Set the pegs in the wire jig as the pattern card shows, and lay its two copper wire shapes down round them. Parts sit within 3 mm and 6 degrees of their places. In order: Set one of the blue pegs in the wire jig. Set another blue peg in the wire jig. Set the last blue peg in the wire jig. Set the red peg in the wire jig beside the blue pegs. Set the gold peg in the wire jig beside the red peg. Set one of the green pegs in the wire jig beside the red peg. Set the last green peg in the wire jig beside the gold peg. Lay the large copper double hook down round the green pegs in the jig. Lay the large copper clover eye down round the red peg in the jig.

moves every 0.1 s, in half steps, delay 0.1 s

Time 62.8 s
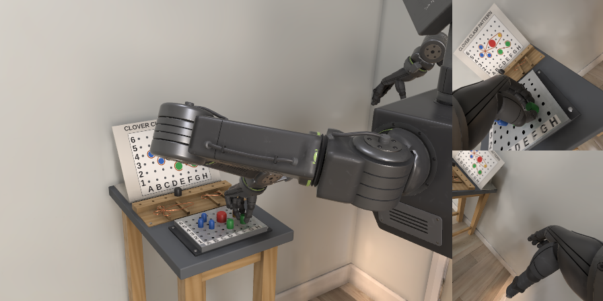C520 R621586570500600500433500574081t513490603i518589604m503590605r489590602l476588586e698573522 L513639500500600500553500415011t512472604i520448605m505449606r492465548l482465543e484561427

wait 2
Lt500494498i500503499m500503499
Lt501500500i500499500m500500501r500501500
Lt500501500m500499500
Lt500501500i500498500m500498500
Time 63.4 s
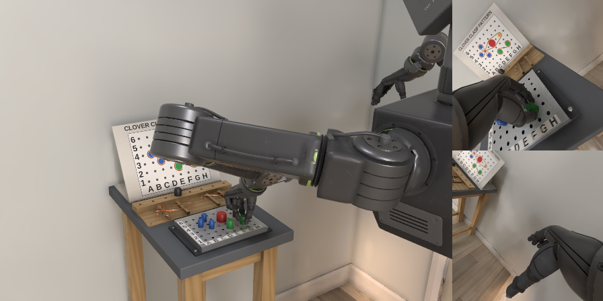C520 R621586570500600500433500574081t513490603i518589604m503590605r489590602l476588586e698573522 L513640500500600500553500415013t512474605i520447605m505449606r492465547l482465543e484561427

Lt500502500i500498500m500498499
Lt500502500i500497500m500497500
Lt500502500m500497500
Li500499500m500497500r500501502l500500501
Lr500501505l501502505
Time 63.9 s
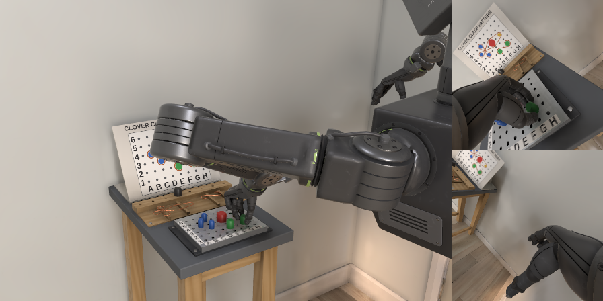C520 R621586570500600500433500574081t513490603i518589604m503590605r489590602l476588586e698573522 L513640500500600500553500415019t512477605i520444605m505445606r492465547l482465543e484561427

Ll500501503
L499494497l501502503
L499482497r500499503l501501502
L499472497l501501502
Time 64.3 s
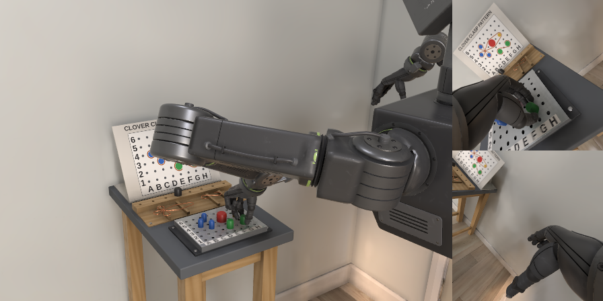C520 R621586570500600500433500574081t513490603i518589604m503590605r489590602l476588586e698573522 L513639500500600500553500415020t512477605i520444605m505444605r492466552l482467547e484561427

L501466498r500500503e501474494
L501472498l500500501e502476497
L501482498l500500501
Ll500500501
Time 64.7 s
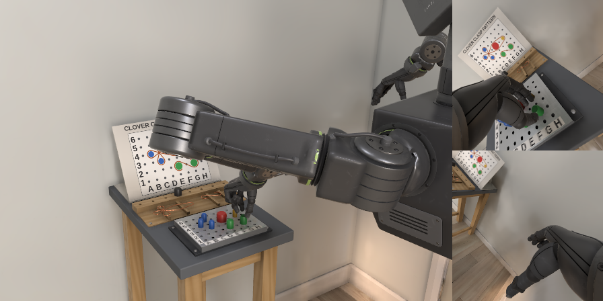C520 R621586570500600500433500574081t513490603i518589604m503590605r489590602l476588586e698573522 L513635500500600500553500415020t512477605i520444605m505444605r492466555l483468549e484557426

hold
Ll500500501
hold
Li500499500
Lt501504501i500495502m500503498
Lt500514502i498484503m499514488
Lt500525500i496475500m500518474
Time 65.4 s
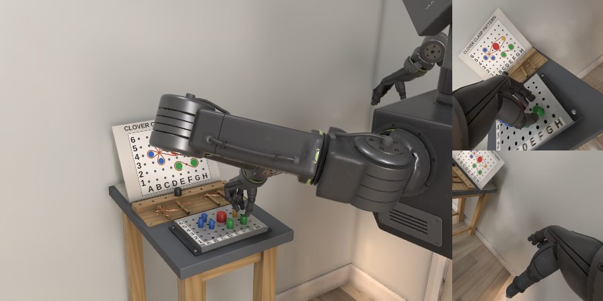C520 R621586570500600500433500574081t513490603i518589604m503590605r489590602l476588586e698573522 L513634500500600500553500415021t512478605i520443606m505444605r492466555l482468550e484557426

Lt500528498i496474497m501516466
Lt501521497i495483496m501507474
Lt500511498m500500485
Lt500504499m500499493
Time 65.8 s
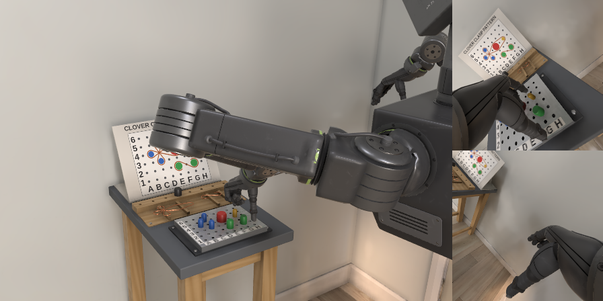C520 R621586570500600500433500574081t513490603i518589604m503590605r489590602l476588586e698573522 L513634500500600500553500415055t513507604i515413605m505465570r492466555l482468550e484557426

Li499498499
Lm500500498
L498498499t500497501i499503501
L492498509503502499500t500492501i500508496
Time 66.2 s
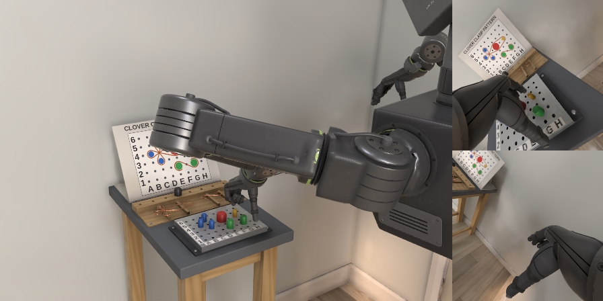C520 R621586570500600500433500574081t513490603i518589604m503590605r489590602l476588586e698573522 L513634500500600500553500415059t513511603i513414605m505463563r492466555l482468550e484557426

L482498522503504499500t500490498i500512491
L470500540505506499500t500489492i500510487
L457500558508508498500t500489487i500509489
L444500576511512497500t500489489i501510495e506506522
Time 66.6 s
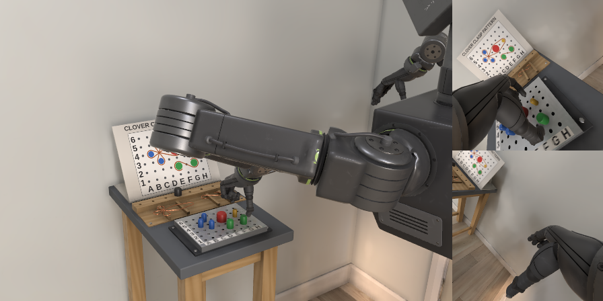C520 R621586570500600500433500574081t513490603i518589604m503590605r489590602l476588586e698573522 L510634505501600501551501414038t513497600i513429595m505463562r492466555l482468550e484557426

L434498589514514496500t500488493i501511498e507506527
L428498597515514497500t500489497i501511500e511508537
L427502598516514496500t501490499i501512500e513516542
L431510594515514497500t501491500i501511500e516524548
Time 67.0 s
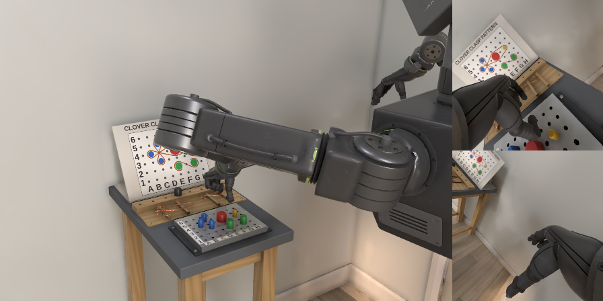C520 R621586570500600500433500574081t513490603i518589604m503590605r489590602l476588586e698573522 L499634520503600508544505411018t513483591i514442592m505463562r492466555l482468550e485558431

L436520586515514497500i501505500e518530552
L450534566514512499500t501495500i501504500e517538547
L464544546513510498500t500493500e514542536
L479544525t500501499i500504498e509542521
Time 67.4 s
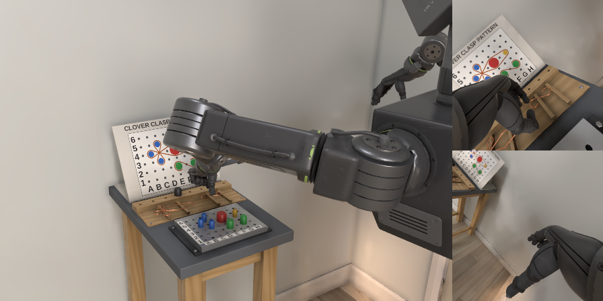C520 R621586570500600500433500574081t513490603i518589604m503590605r489590602l476588586e698573522 L490638534506599514537511408005t514475591i515450592m505463562r492466555l482468550e488562439

L490538510t501494496i502510494m500500498r500500498l500499499e505538512
L497522501t501499500i499500500m501500500r499500500l500499500e502520504
Lt500498501i499497502m500500501r500500501
L501502498502500501500i499496502m500500501r500500501l500500501
